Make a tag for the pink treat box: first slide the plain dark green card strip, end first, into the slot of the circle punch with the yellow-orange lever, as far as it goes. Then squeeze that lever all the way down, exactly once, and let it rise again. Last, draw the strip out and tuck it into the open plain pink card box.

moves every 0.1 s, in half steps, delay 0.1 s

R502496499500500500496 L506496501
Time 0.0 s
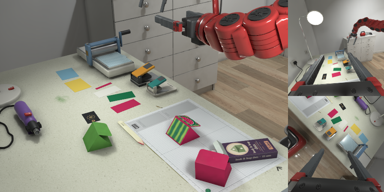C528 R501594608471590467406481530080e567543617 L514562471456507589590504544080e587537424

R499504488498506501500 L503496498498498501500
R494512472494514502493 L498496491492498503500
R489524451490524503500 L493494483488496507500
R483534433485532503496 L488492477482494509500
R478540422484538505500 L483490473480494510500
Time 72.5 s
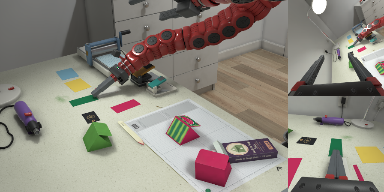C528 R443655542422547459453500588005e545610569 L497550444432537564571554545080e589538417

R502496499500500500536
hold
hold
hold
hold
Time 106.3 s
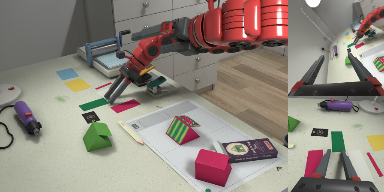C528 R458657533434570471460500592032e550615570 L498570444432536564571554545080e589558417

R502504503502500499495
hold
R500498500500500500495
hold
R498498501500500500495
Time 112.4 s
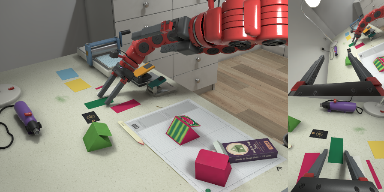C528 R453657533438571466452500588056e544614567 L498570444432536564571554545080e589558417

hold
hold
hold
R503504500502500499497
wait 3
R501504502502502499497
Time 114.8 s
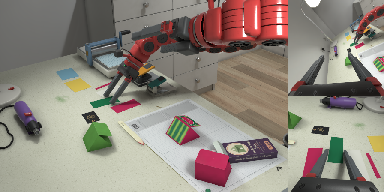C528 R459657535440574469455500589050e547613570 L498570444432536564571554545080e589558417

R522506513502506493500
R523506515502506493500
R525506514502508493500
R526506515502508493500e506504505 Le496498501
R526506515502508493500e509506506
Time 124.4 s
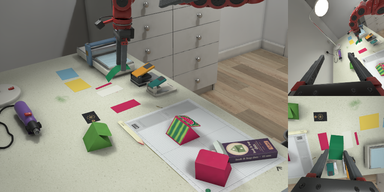C528 R472628542490599497467500594050e528561546 L497543444432537564571554545080e589530417

R513498511498498501500
R531498529498496504500e529516533
R548498552498494507500e550530572
R561494567498492507500e560540612
R569494574498490507497e557546639
R577500575496488505500e559546648
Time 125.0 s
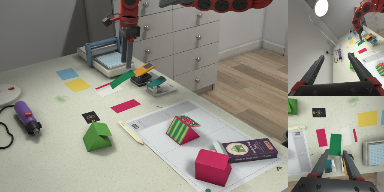C528 R477627548487599495464500593047e535565556 L497543444432536564571554545080e589530417

R579504574495488504500e563536637
R580504572495488504497 L503498500
R569500561494492502500
R547500540496494501497
L503498500
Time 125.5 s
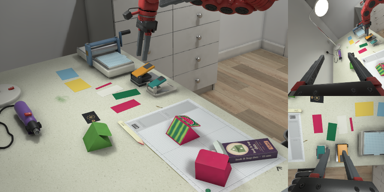C528 R492628563483598493457499590041e549572583 L497543444432537564571554545080e589530417

R508498507496500498497
R503498500
R503498500499500498497
R503498500500500500500
R503496500500500500497
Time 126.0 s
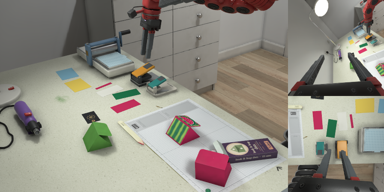C528 R494628565483598491456501590032e551572587 L497543444432537564571554545080e589530417

hold
R503496500500500500497 L503498500
R503498500
R503498500500500500497
hold
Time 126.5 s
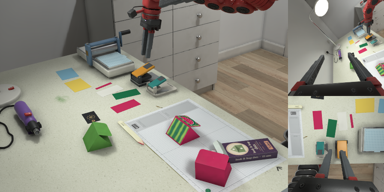C528 R494628565483598491456501590026e551572587 L497543444432537564571554545080e589530417

R502498499500500500497
hold
R503498500500500500497
R503496500
R503496500500500500497
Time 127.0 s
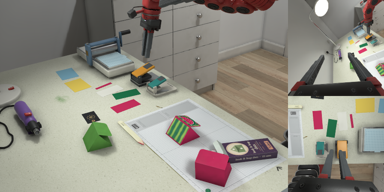C528 R494628565483598491456501590017e551572587 L497543444432537564571554545080e589530417

hold
R503498500500500500497
hold
R503498500500500500497
hold
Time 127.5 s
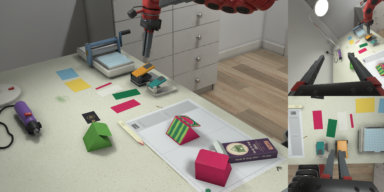C528 R494628565484598491456501590011e551572587 L497543444432537564571554545080e589530417

R502496499498500501497
hold
R498500497500500500540
R483510480503502498540
R468520459505504494540
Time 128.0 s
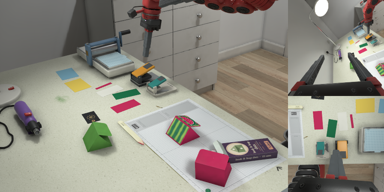C528 R494628565483598491456501590000e551572587 L497543444432537564571554545080e589530417

R453530440506506491540
R446536430507508490540
R446542433507508490526
R452550441507506492514
R459554454506504495500e452494384
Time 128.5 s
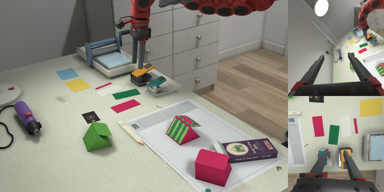C528 R485635555490599494460502592055e540573568 L497543444432537564571554545080e589530417

R466560468e460496405
R471562477e466498426 L504498502
R474560485e465500446
R475558489502500503500e466502463
R478550491e468498474
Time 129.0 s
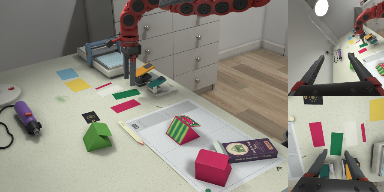C528 R478647548494600496462501593057e531572550 L497543444432536564571554545080e589530417

R486532495
R490512497
hold
hold
hold
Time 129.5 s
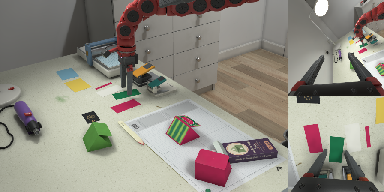C528 R475654546493600497462501592057e528571547 L497543444432537564571554545080e589530417

hold
R501500502
R502502503500498503500
R502506503
R504510502
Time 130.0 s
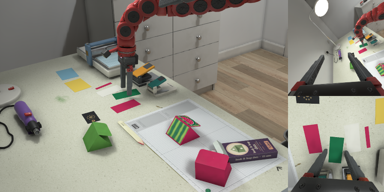C528 R474655546492600497462500592057e528572547 L497543444432537564571554545080e589530417

R503512500500500500500
R503512500
R502510499
R503508498
hold
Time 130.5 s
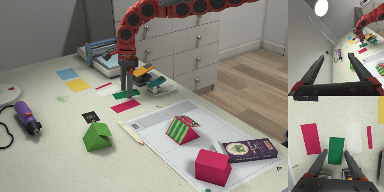C528 R474658546492600497461500592057e527573547 L497543444432537564571554545080e589530417

R504502502
hold
hold
R504502502500500500497
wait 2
R504502502500500500497
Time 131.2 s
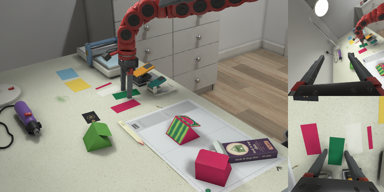C528 R474658546492600497461500592057e527573547 L497543444432536564571554545080e589530417

R504502502500500500497
hold
R504502502500500500497
hold
R504502502500500500497
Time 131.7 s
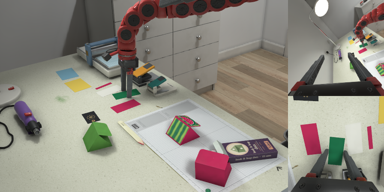C528 R474658546492600497461500592050e527573547 L497543444432536564571554545080e589530417

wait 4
R504500502
R504498502
R503496500
hold
R503494500
R504492502
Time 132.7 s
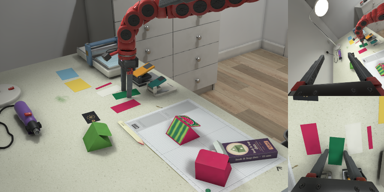C528 R474658546492600497461500592050e527573547 L497543444432537564571554545080e589530417

R504490502
R504488499
R503486498
R503482498
R503476500
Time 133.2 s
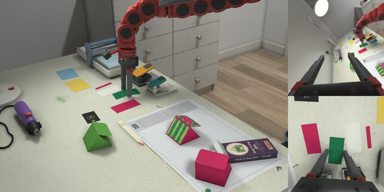C528 R474656547492600497461500592050e528573547 L497543444432537564571554545080e589530417

R504470502
R504466502
R506460501
R506456501
R508454507e504480502
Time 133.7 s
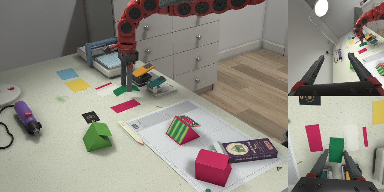C528 R475651547492600497461500592050e529572548 L497543444432537564571554545080e589530417

R511456512
R515458517
R515460521
R520464527
R524468529
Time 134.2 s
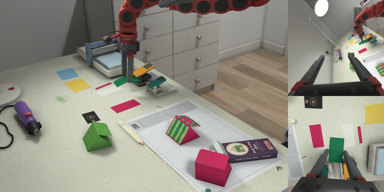C528 R476642549491600497461500592050e532569551 L497543444432537564571554545080e589530417

R525474534
R526478535
R528486539e519508546
R531490539e519516556
R531494539e521522562
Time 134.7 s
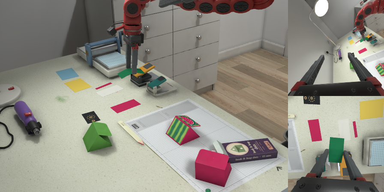C528 R481638555492600497461500592050e536569558 L497543444432536564571554545080e589530417

R531498539e522526563
R533498538
R533500538
R533500538
R530498538
